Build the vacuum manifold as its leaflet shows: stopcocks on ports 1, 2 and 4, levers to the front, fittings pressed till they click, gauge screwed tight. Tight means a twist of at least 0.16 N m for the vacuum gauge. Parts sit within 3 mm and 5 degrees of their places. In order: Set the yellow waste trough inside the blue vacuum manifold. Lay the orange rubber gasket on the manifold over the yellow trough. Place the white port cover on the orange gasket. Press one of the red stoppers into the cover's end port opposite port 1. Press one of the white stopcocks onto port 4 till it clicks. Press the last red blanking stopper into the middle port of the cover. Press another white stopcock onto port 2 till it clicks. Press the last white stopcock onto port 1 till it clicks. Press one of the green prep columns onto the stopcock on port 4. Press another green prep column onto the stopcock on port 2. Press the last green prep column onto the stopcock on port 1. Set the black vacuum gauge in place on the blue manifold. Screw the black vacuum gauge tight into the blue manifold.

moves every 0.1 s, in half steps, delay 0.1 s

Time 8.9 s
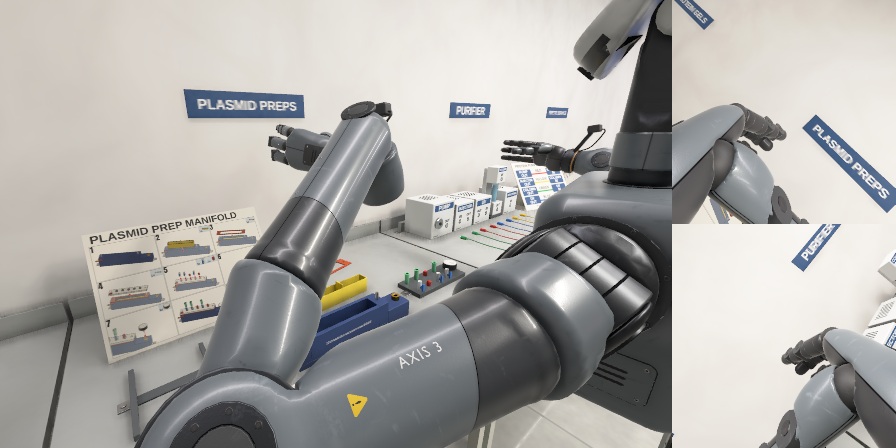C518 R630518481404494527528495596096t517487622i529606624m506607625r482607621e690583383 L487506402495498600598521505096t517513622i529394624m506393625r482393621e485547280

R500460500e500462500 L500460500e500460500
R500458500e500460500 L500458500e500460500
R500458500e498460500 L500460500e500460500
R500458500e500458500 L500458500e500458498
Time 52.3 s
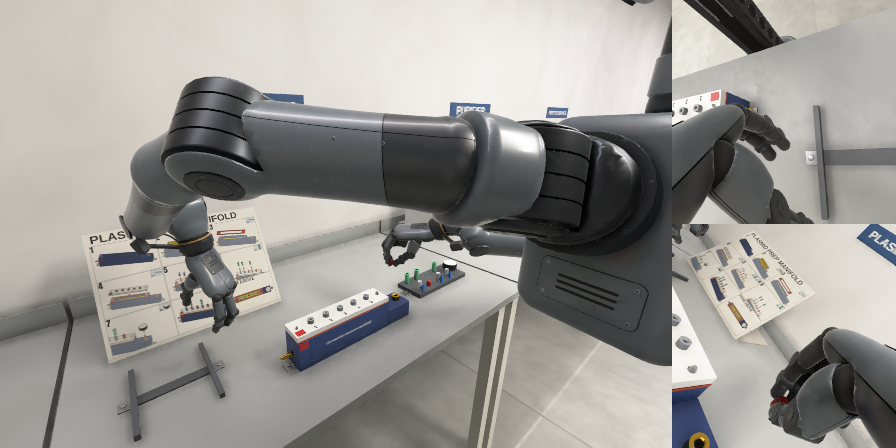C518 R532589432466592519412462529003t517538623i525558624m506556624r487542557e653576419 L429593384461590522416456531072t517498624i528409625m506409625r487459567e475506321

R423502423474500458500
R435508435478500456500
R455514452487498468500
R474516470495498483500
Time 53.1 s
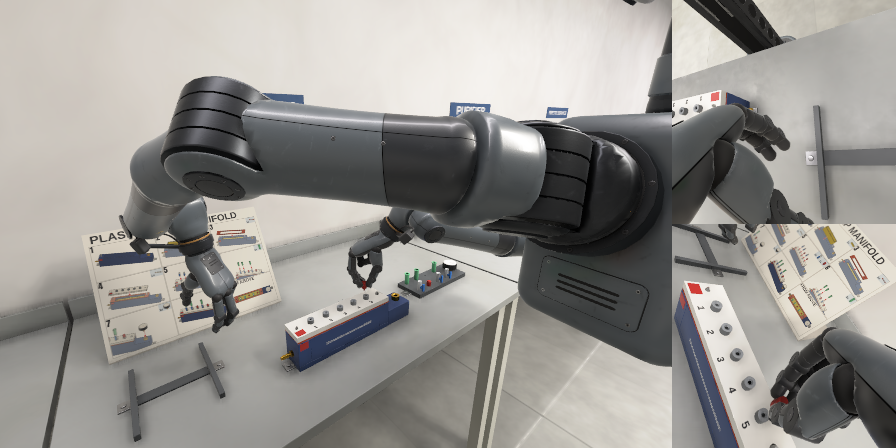C518 R516592414500600501405499532003t517538623i525558624m506556624r487542557e624572421 L430593384461590522416456531072t517498624i528409625m506409625r487459567e475506321

hold
R503510496498500502500e506500503
R505518495 L500500498
R505518497
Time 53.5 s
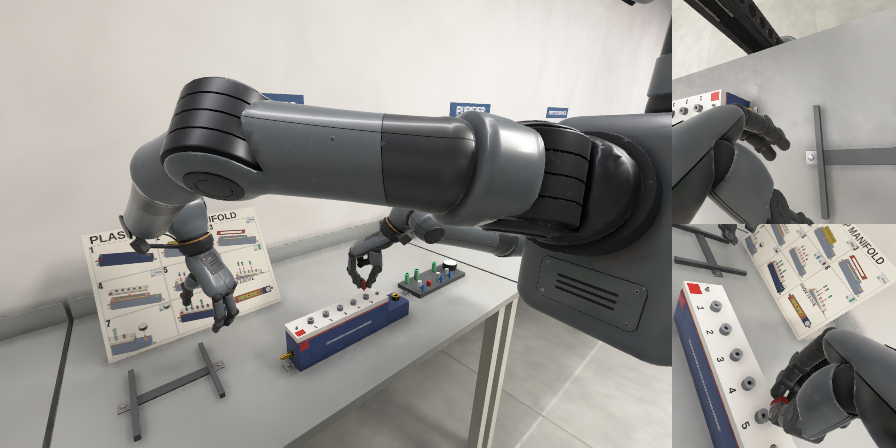C518 R516594413499600500405499532003t517538623i525558624m506556624r487542557e625572421 L429593384462590522416456531072t517498624i528409625m506409625r487459567e475506321

R502512498
R500510500
R500512500
R500514500
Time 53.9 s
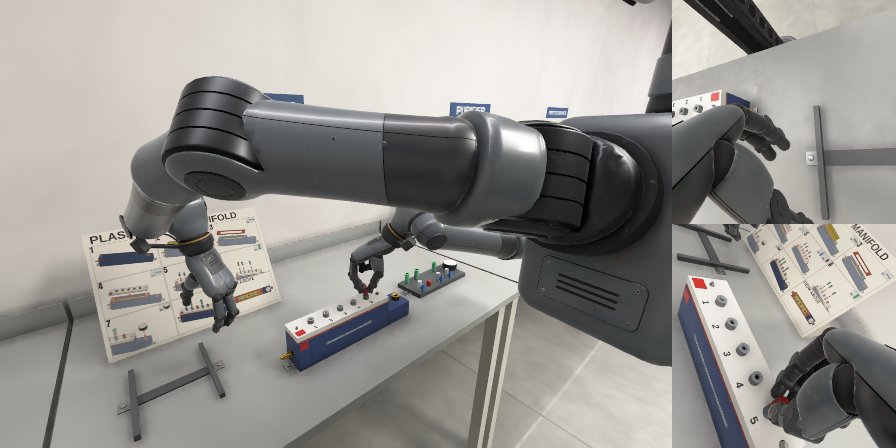C518 R516596413499600500405499532003t517538623i525558624m506556624r487542557e626573421 L429593384461590522416456531072t517498624i528409625m506409625r487459567e475506321

R498508500
hold
R498508500
hold
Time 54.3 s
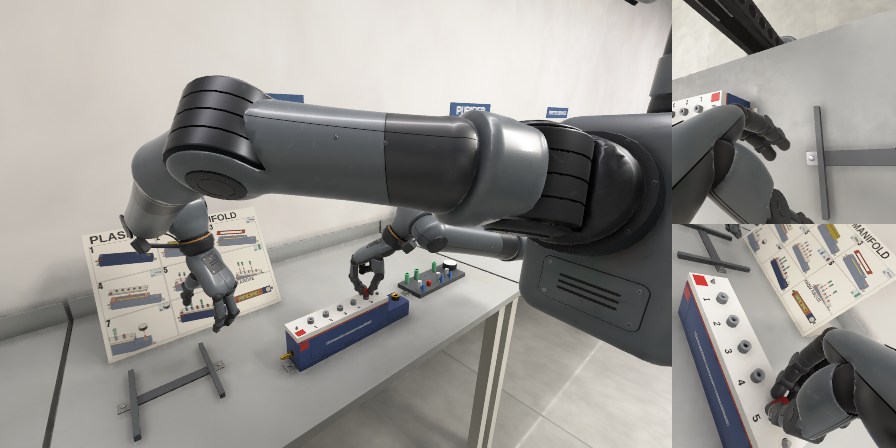C518 R516597413498600500405498532003t517538623i524557624m506556624r487542557e626573421 L430593384461590522416456531072t517498624i528409625m506409625r487459567e475506321

hold
R498516500
R498526500
R500532500
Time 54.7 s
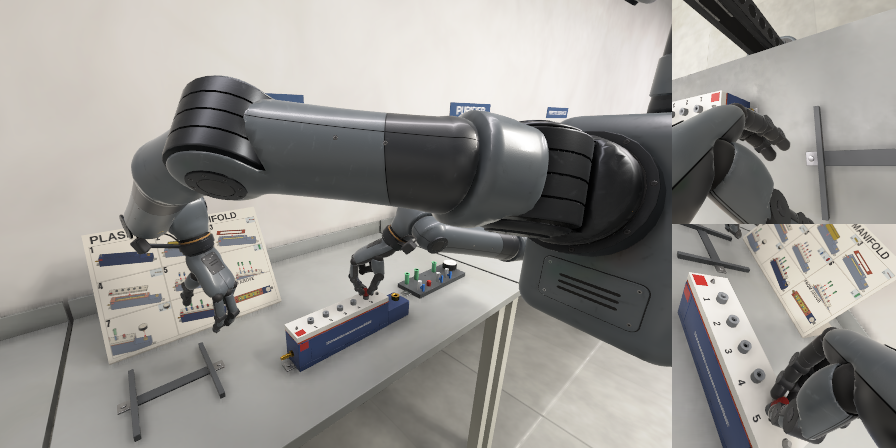C518 R516597413498600501405498532003t517537623i524557624m506556623r487542557e626573420 L430592384461590522416456531072t517498624i528409625m506409625r487459567e475506321

R500536500
R498534500
R498532500
R498522500
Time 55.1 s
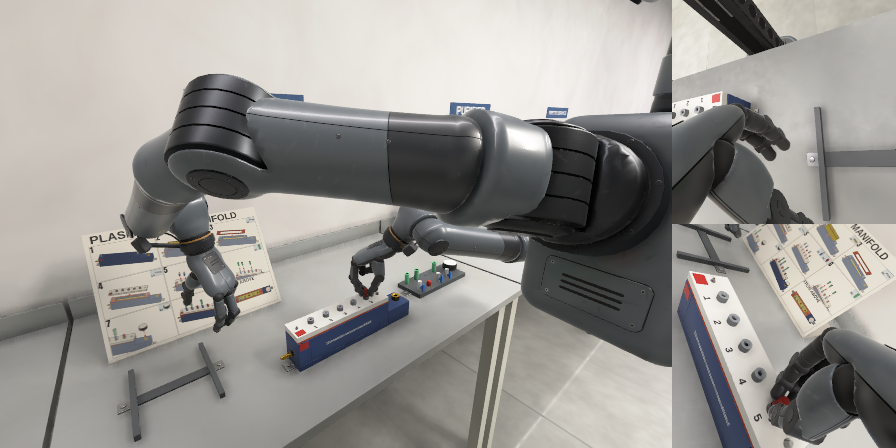C518 R516598413497600501405497532002t517537623i524556624m506556623r487542557e626573420 L430592384461589522416456531072t517498624i528409625m506409625r487459567e475506321

R498512500
R498510500
R498510500
hold
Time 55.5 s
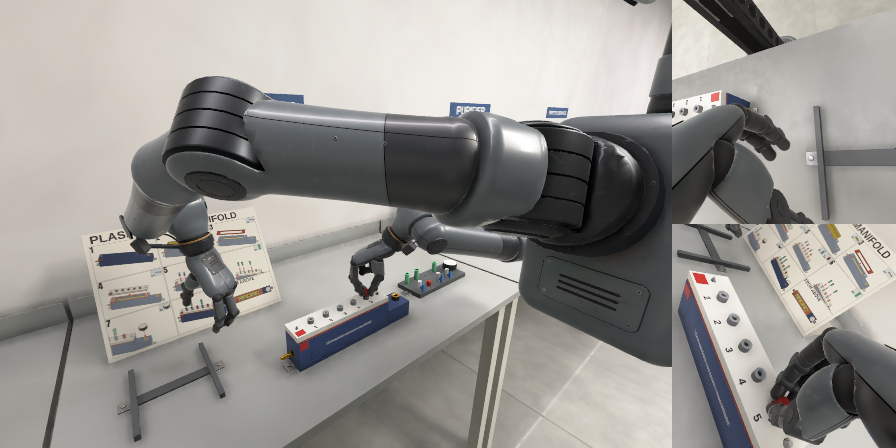C518 R516597413498600500405498532003t517537623i524557624m506556623r487542557e626573420 L430593384461590522416456531072t517498624i528409625m506409625r487459567e475506321

hold
R498506500t502515495i500495498m500494498r500501499
R498500500t501505498i500498499m500498499r500501500 L498502502
R500498500t500499500i500501500m500501500r500499500
R500494500t500499500i500501500r500499501 L500500502
R500476500t500499500i500502500m500502500
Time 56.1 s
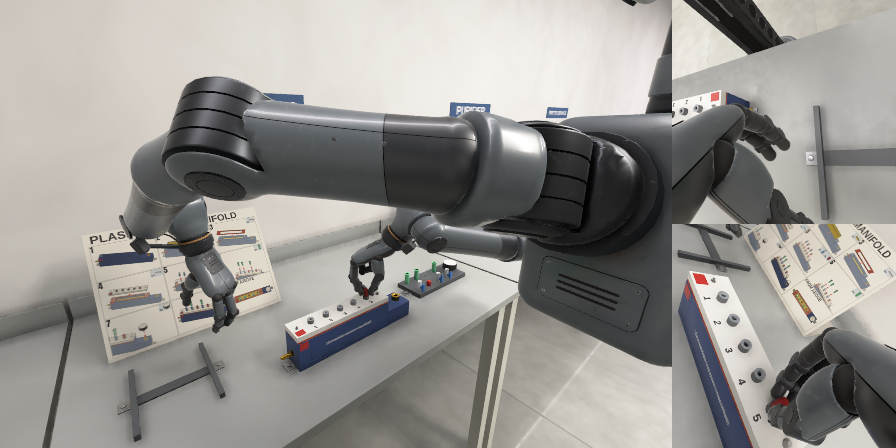C518 R516597413499600500405499532006t517535623i525558624m506557624r487542557e626573420 L429593384461590522416456531072t517498624i528409625m506409625r487459567e475506321

R500458502t500498500i500502500m500503500
R509454507503494507500t500497500i500503500m500504500
R522464516508486515500t500496500i500503500m500505500r500499504
R540480530515474531500i500503500m500504500r500499505
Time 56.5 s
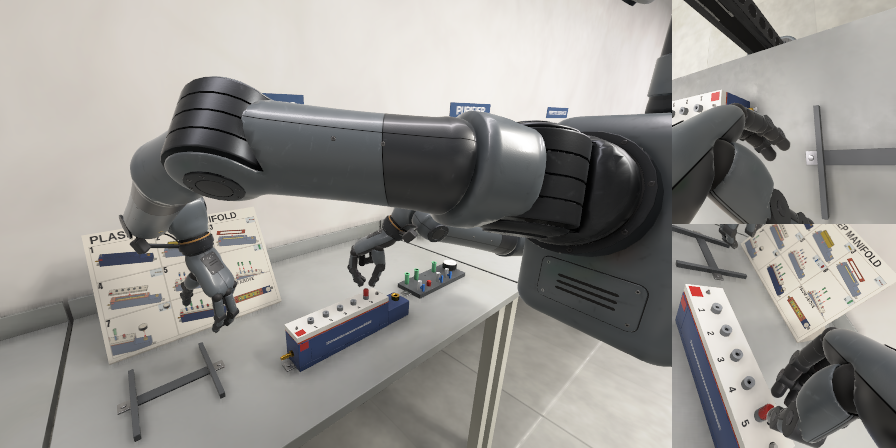C518 R517589414495600502404495529011t517533623i525561624m506560624r487542558e629572423 L429593384462590522415456531072t517498624i528409625m506409625r487459567e475506321

R558494543524462540500t500498500i500502501m500503501r500499506
R578508559531456533500t500498500i500502501r500499505
R588520570533452521500r500500504e645446531
R591532579528456504500e623414541
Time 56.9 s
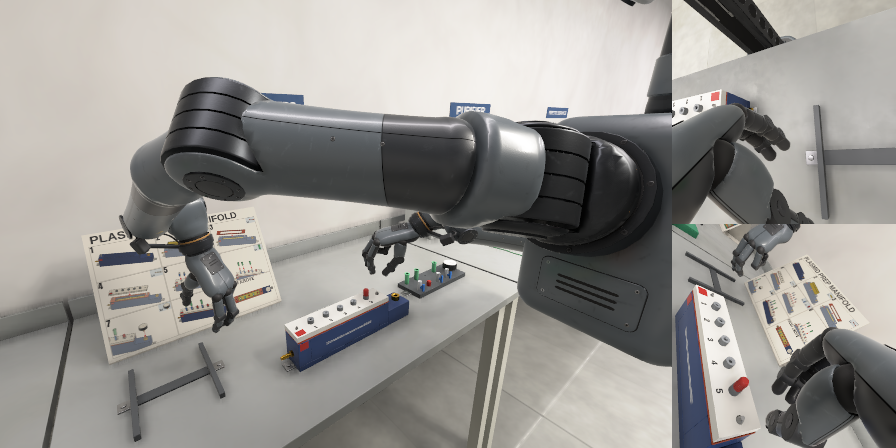C518 R530588425469594516405469498017t517530623i525564625m506564624r487540565e658568427 L430593384462590522416456531072t517498624i528409625m506409625r487459567e475506321

R588542583520466491500e593396543
R581546579505478479500
R573546576492490470500 L498502498
R564544569480498462500
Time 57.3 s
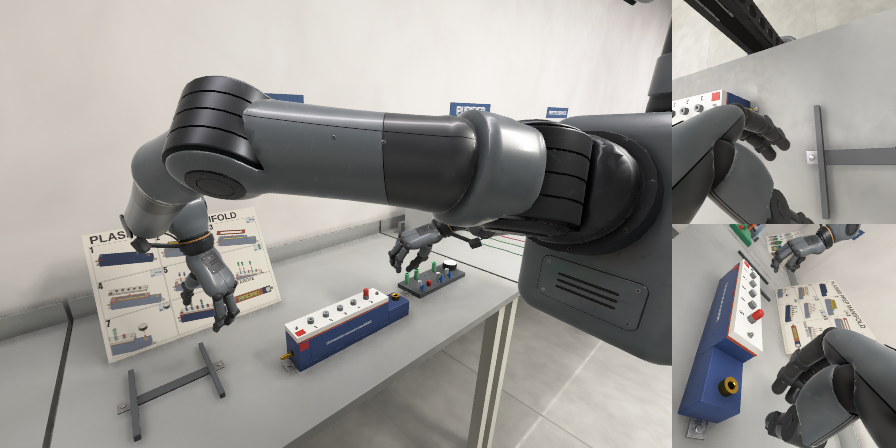C518 R549597441473595519406479474018t517530623i525564625m506564625r487541566e672547435 L429593384461590522416456531072t517498624i528409625m506409625r487459567e475506321

R556542559472500459500
R540538543476500470500
R526534528483500481500
R514522512
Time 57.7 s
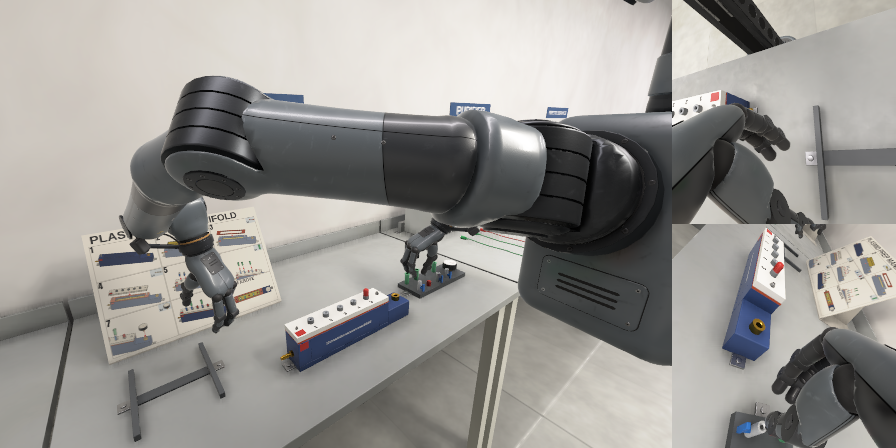C518 R560606452496600502403497475018t517530623i525564625m506564625r487541566e669540440 L429593384461590522416456531072t517498624i528409625m506409625r487459567e475506321

hold
R502502498
hold
hold
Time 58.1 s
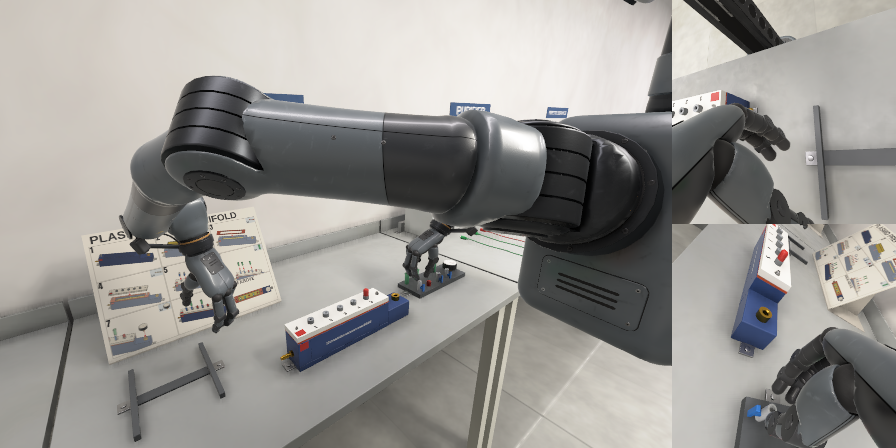C518 R561608453499600500403499475018t517530623i525564625m506564625r487541566e668540440 L429593384461590522416456531072t517498624i528409625m506409625r487459567e475506321

hold
R502514500t500504500i499495500m500495500
R502528500500500498500
R502530500i499494500m500495500
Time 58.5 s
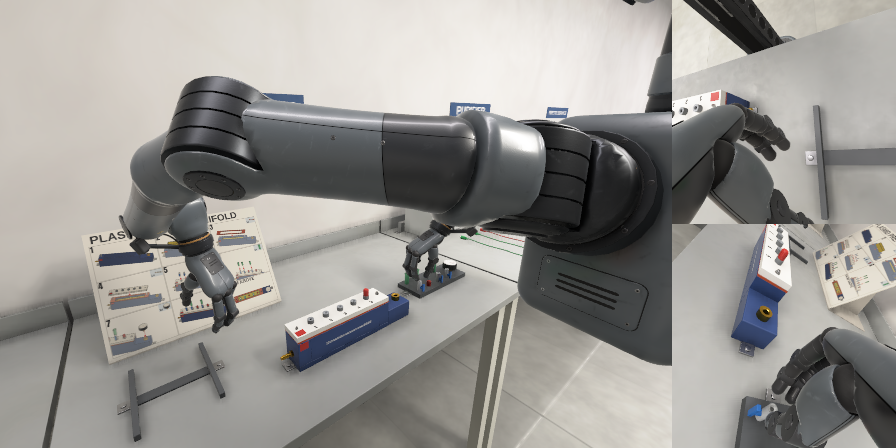C518 R561610453499600500403499475014t517531623i525562625m506562625r487541566e668542439 L429593384461590522416456531072t517498624i528409625m506409625r487459567e475506321

R500522500t500503501i499494500m500495500
R500514500t500503501i499494500m500495500
Rt500504500i499494499m500495500
Rt500502499i500498499m500499499
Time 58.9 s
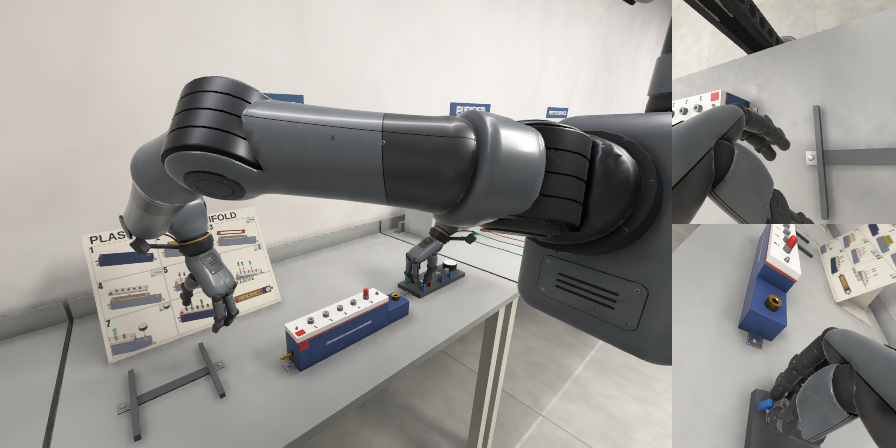C518 R561614453500600500403500475005t517534624i524555625m506556625r487541566e667543439 L429593384461590522416456531072t517498624i528409625m506409625r487459567e475506321

Rt501510497i500496498m500497498r500500499
Rt502518494i499492497m500494496r500500497
Rt502522492i499489496m500491496
R500488500t502520492m500491495r500500497
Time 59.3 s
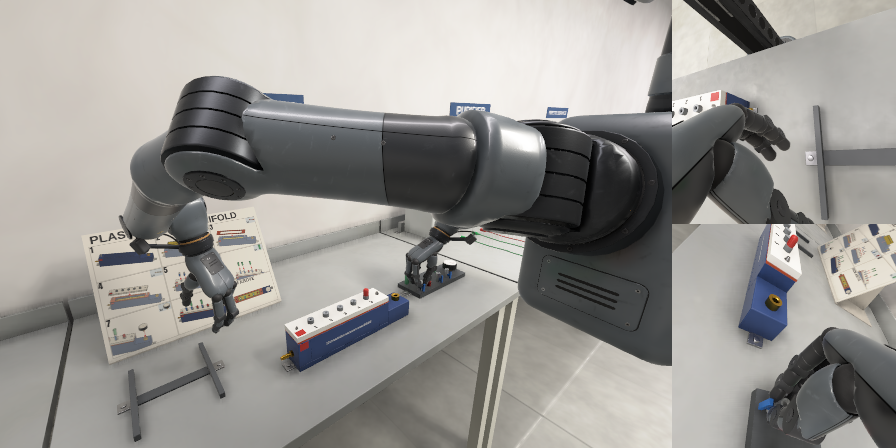C518 R561614453500600500403500475002t517537623i524554625m506556624r487541564e667543439 L429593384461590522416456531072t517498624i528409625m506409625r487459567e475506321

R500466500i499488495m500490495r500500497
R495444495503500505500m500489495
R484432483508500511500r500500497
R472430469517500521500
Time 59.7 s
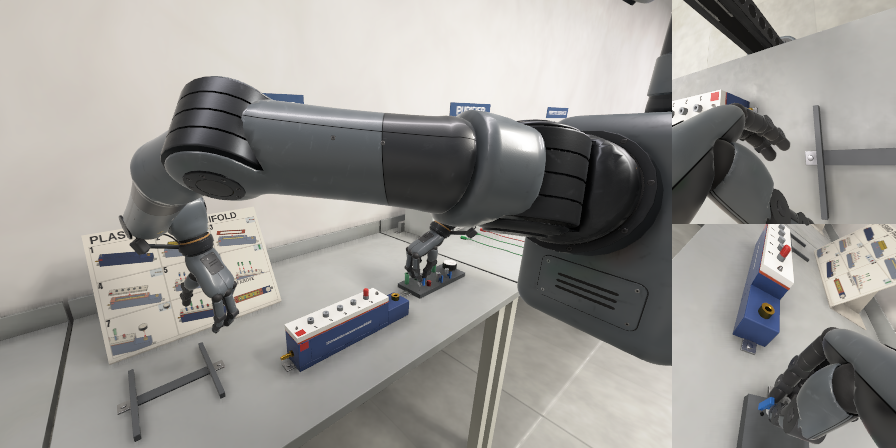C518 R560606452497600502403498475001t517537623i524554625m506556624r487541561e670539439 L429593384462590522416456531072t517498624i528409625m506409625r487459567e475506321

R460434457527500533500r500501497
R446440443528500539500
R432446429520498540500
R421452423511498532500r500501498
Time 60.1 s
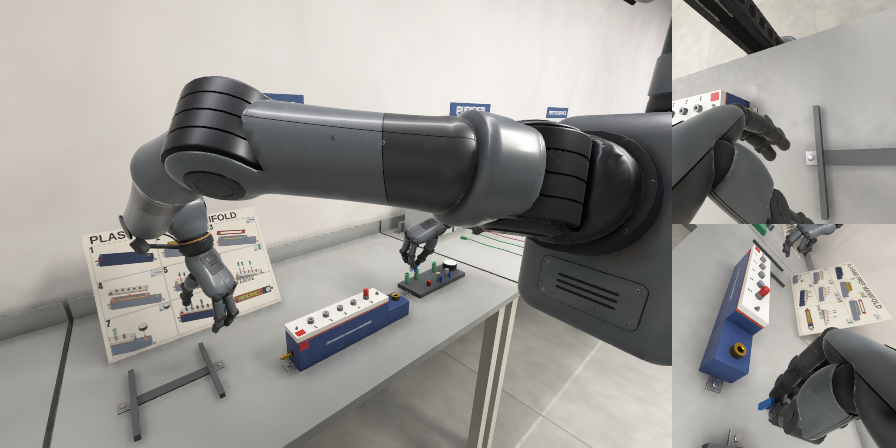C518 R550592443474595520406480473001t517537623i524554625m506555624r487542558e673546436 L429593384461590522416456531072t517498624i528409625m506409625r487459567e475506321

R411462421501498520500
R405470420493498509500
R405478420488498500500
R409488423484498487500
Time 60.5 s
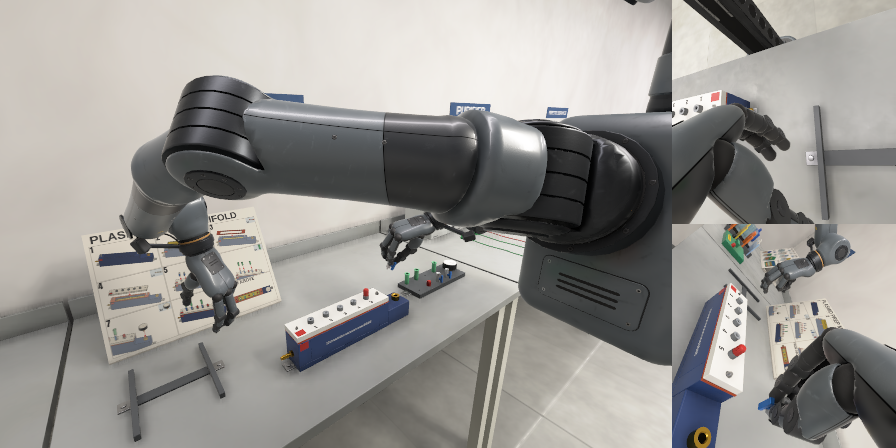C518 R530584426463591518409468473001t517537623i524554625m506555624r486542556e655558435 L429593384461590522416456531072t517498624i528409625m506409625r487459567e475506321

R413496432479500468500
R426504442478500456500
R440514454482500457500
R457524465487500466500
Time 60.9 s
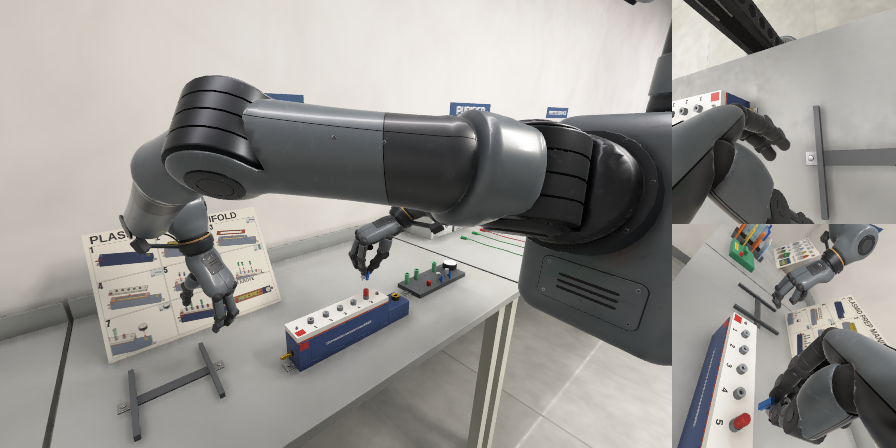C518 R513584412486599504404488476001t517537623i524554625m506555624r486542556e626553437 L429593384461590522416456531072t517498624i528409625m506409625r487459567e475506321

R475532478493500481500 L502498502
R490526488497500493500
R496512497
hold
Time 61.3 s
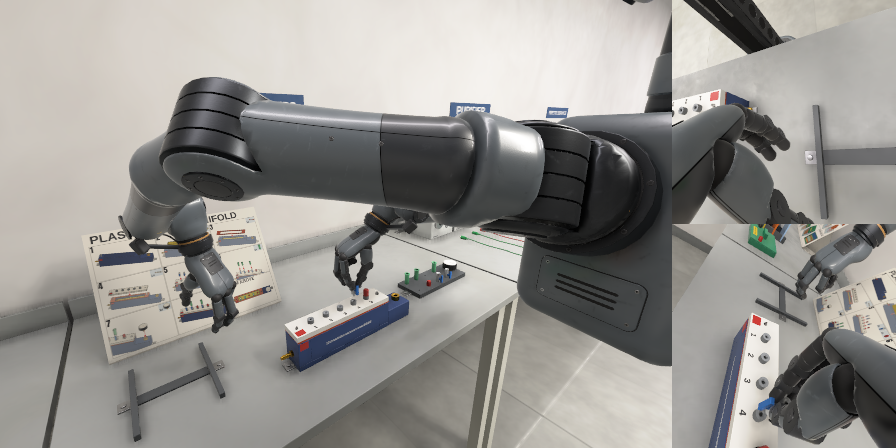C518 R508590407500600499403499476001t517537623i524554625m506555624r486542556e619552434 L429593384461590522416456531072t517498624i528409625m506409625r487459567e475506321

R500500500
hold
R500500498 L500500498
R500500498502498500500
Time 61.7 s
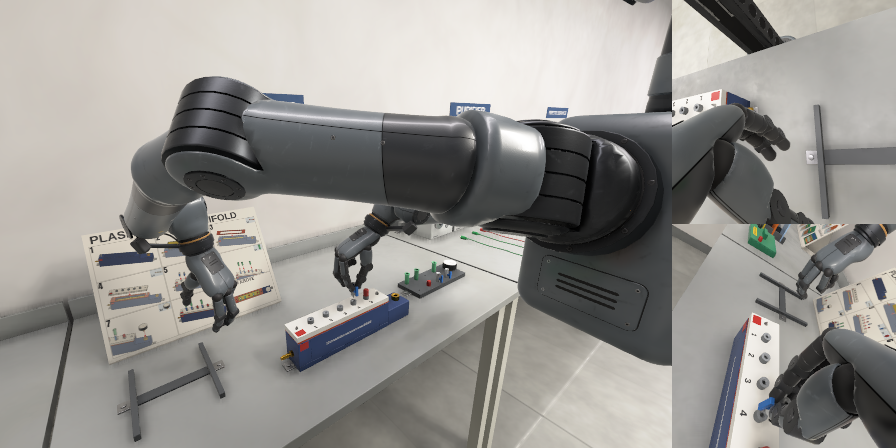C518 R508590407499600499403499476001t517537623i524554625m506555624r486542556e619552434 L429593384462590522416456531072t517498624i528409625m506409625r487459567e475506321

R503504496508496503500
R505510495511496506500
R503512494509496505500
R500510498504498503500
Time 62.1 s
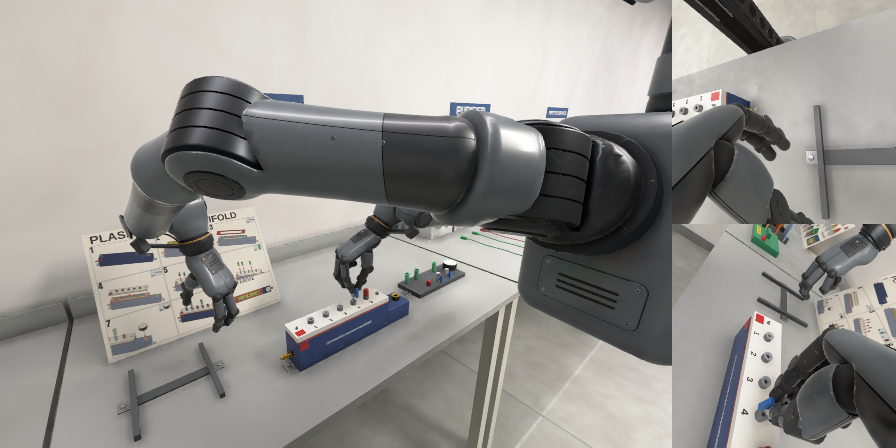C518 R509592406497600504404498474001t517537623i524554625m506555624r486542556e620553434 L429593384462590522416456531072t517498624i528409625m506409625r487459567e475506321

R500510500
R502510500
R502510500
R500508500
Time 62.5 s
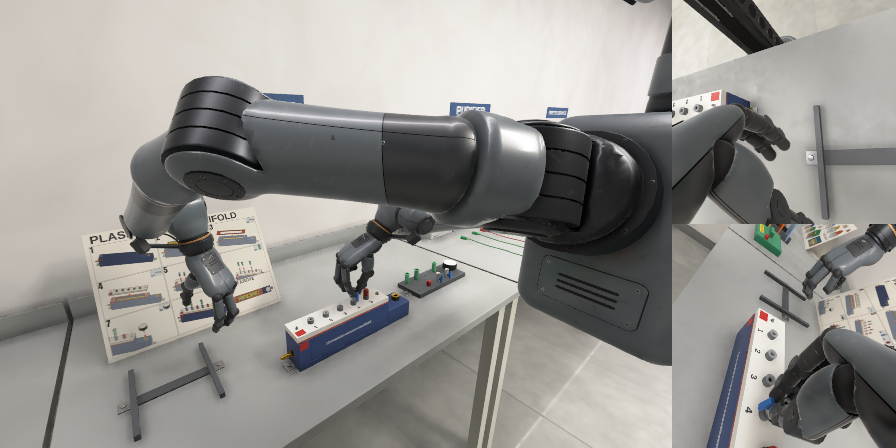C518 R509594407496600505404497473001t517537623i524554625m506555625r486542556e620554434 L429593384462590522416456531072t517498624i528409625m506409625r487459567e475506321

hold
hold
hold
R500514500500498498500
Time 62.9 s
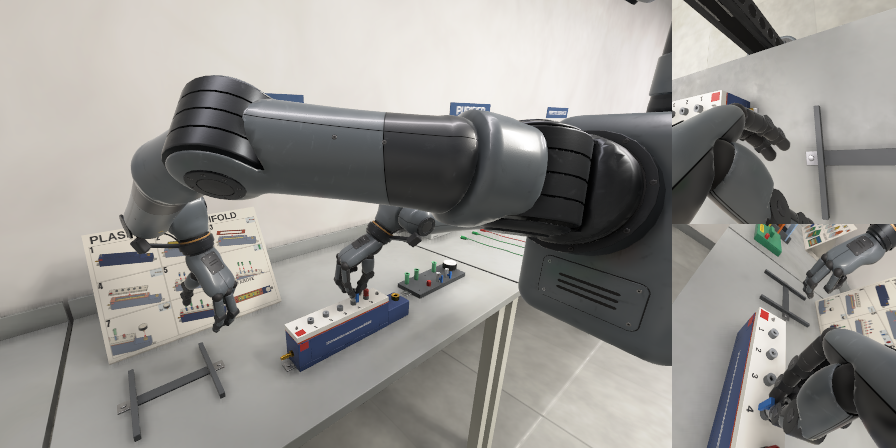C518 R509594407496600505404497473001t517537623i524553625m506555624r486542556e620554434 L429593384461590522416456531072t517498624i528409625m506409625r487459567e475506321

R502522500500496498500
R502528500
R502530500
R502530500498500498500
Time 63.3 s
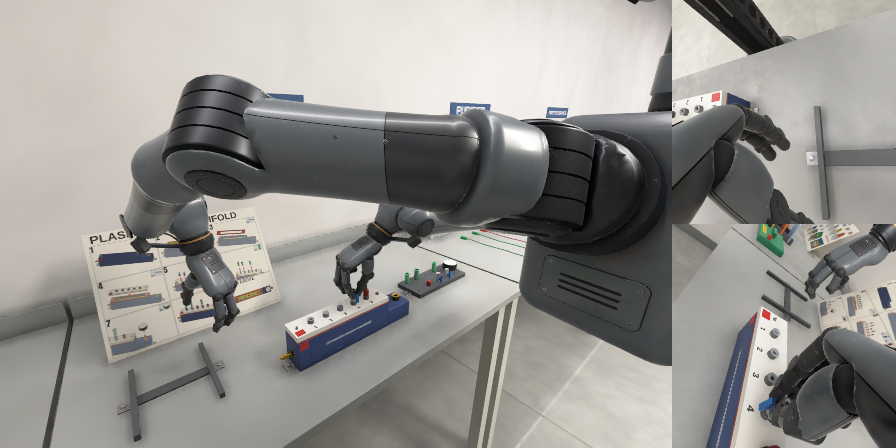C518 R508595407495600506404497471000t517537623i524553624m506555624r486542556e620554434 L430592384461590522416456531072t517498624i528409625m506409625r487459567e475506321

hold
R502518500 L496504501
R502508500
R502508498
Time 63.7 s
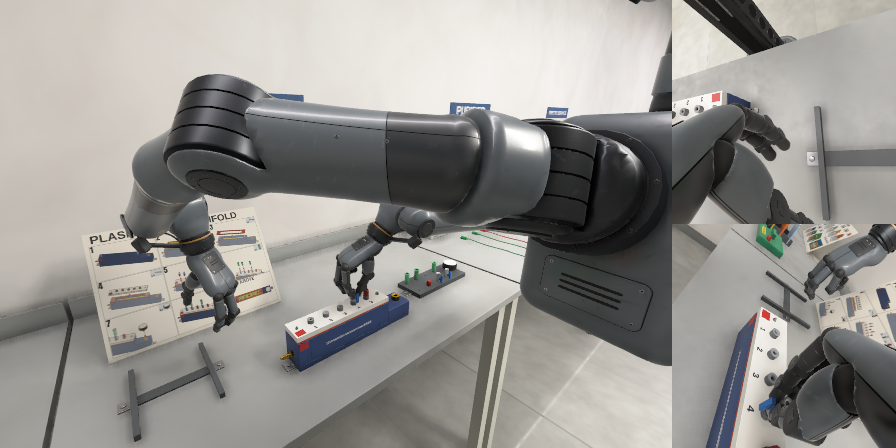C518 R508595407495600506404497472000t517537623i524553624m506555624r486542556e620554434 L430593384461590522416456531072t517498624i528409625m506409625r487459567e475506321

R502508498
hold
hold
R502504498t502515495i499492497m500493497
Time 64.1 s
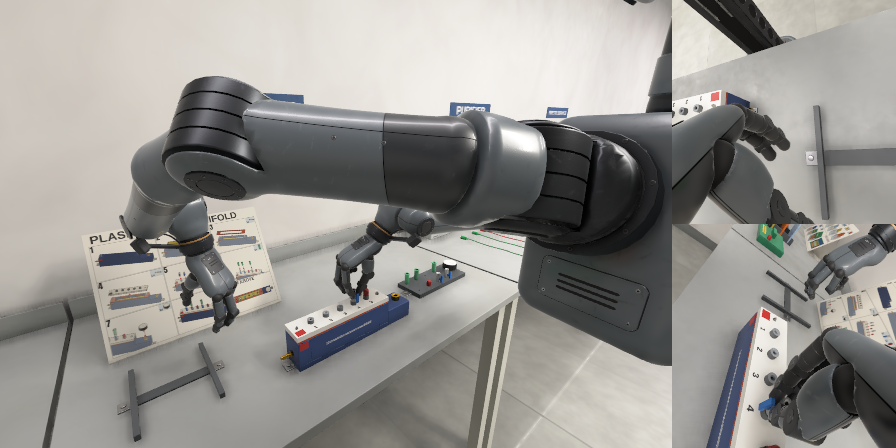C518 R509595407495600505404497472001t516537623i524553624m506555624r486542556e620554434 L429593384461590522416456531072t517498624i528409625m506409625r487459567e475506321

R502500498t501505499i500497499m500498499
R502498498t500499500i500501500m500501500
R502494498t500499500m500501500
R502476500t500498500i500501500m500502500 L502498500
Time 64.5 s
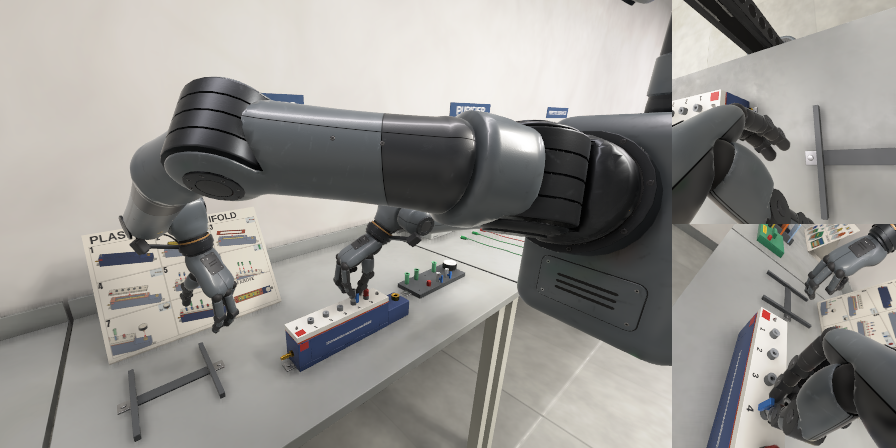C518 R509594407496600505404498471004t516535623i524555625m506557625r486542556e620554434 L429593384462590522416456531072t517498624i528409625m506409625r487459567e475506321

R504456503t500498500i500502500m500502500
R511452508501502506500t500494499i501507499m500506499r500499502
R524462518502506514500t500495500i501509500m500506500r500499505
R545478535506510529500t500497500r500499505
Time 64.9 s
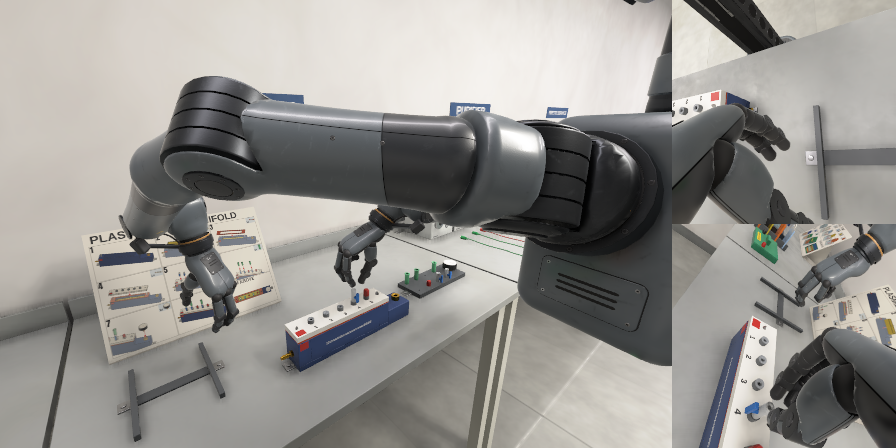C518 R511585408491599506404493473014t516530623i525561624m506562624r487542558e624553436 L429593384462590522415456531072t517498624i528409625m506409625r487459567e475506321

R567492553509514544500r500499506
R587508566511518546500i500501500m500501500r500499505
R598522574511520536500r500499505
R599532578507522519500
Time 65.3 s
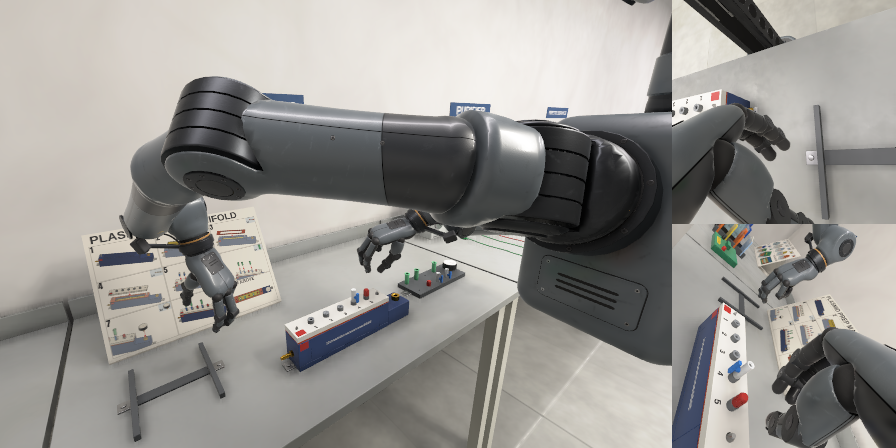C518 R528585423463591517407466484018t516530623i525564625m506564624r487540565e655563431 L430593384462590522416456531072t517498624i528409625m506409625r487459567e475506321

R593540579503522505500
R589546581502522498500 L496502497
R589548581499522494500
R591550581491520482500
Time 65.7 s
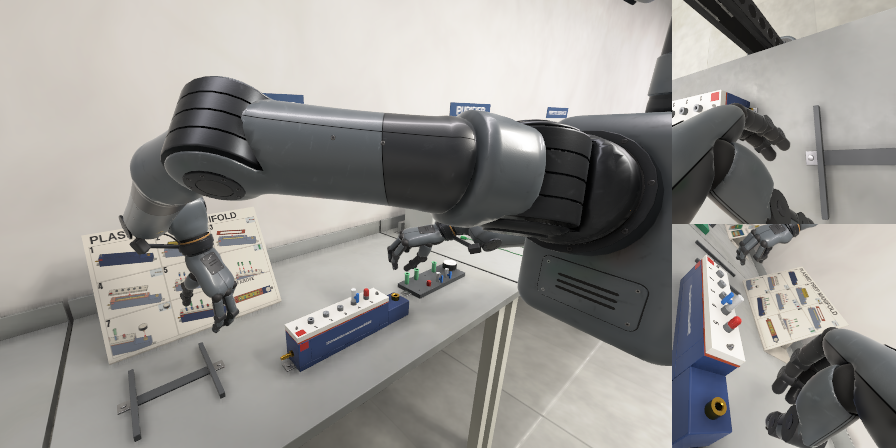C518 R547594440466591524406465499018t516530623i525564625m506564624r487540567e676562424 L429593384462590522415456531072t517498624i528409625m506409625r487459567e475506321

R587552580482518471500
R577552579472516461500
R566552571466512458500
R549544552472506469500
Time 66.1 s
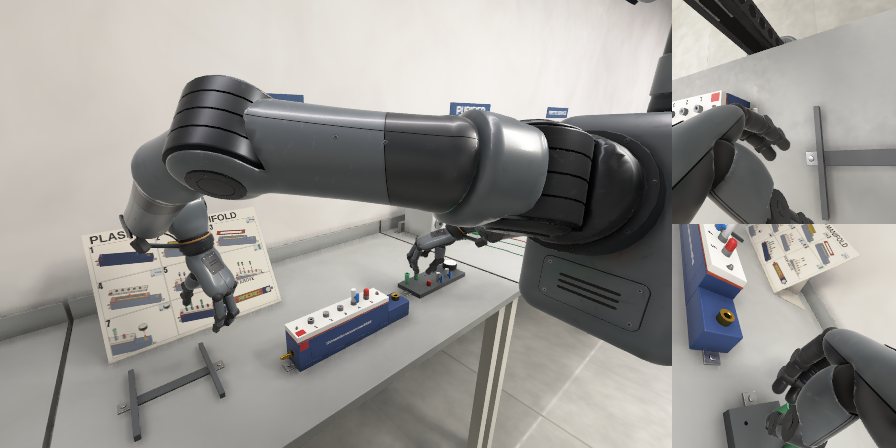C518 R565606456492599508401491514018t516530623i525564625m506564624r487540567e679548431 L429593384461590522416456531072t517498624i528409625m506409625r487459567e475506321

R534536532484504483500
R518520513 L502498500
R508506503498500498500
hold
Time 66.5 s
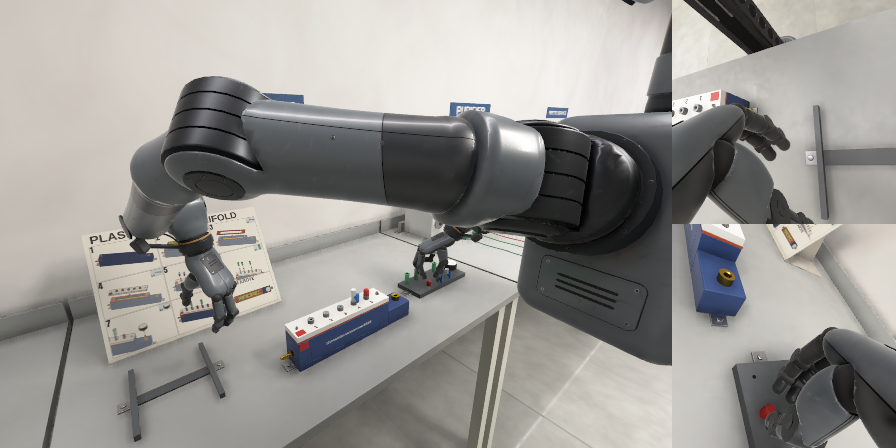C518 R570611460499600501401499516018t516530623i525564625m506564624r487540567e679545433 L429593384461590522416456531072t517498624i528409625m506409625r487459567e475506321

R500500500500500500500
R500502500t500502500i500498500m500498500 L500502502
R498514500t500504500i500495500m500495500 L500500500
R500526498
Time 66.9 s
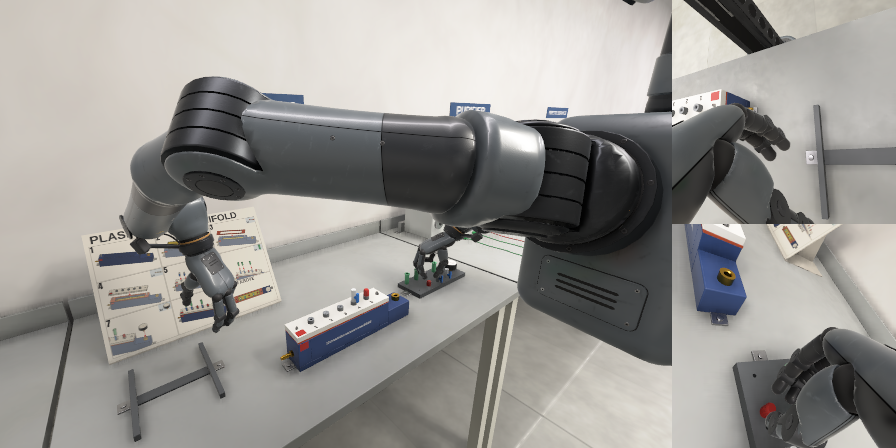C518 R570612460499600500401499516015t516531623i525562625m506562624r487540567e678546433 L429593384462590522416456531072t517498624i528409625m506409625r487459567e475506321

R500528498t500503500i500495500m500495500 L500500498
R498524498t500503500i500495500m500495500
R500514500i500495500m500495500
Rt500498500i499495500m500501500
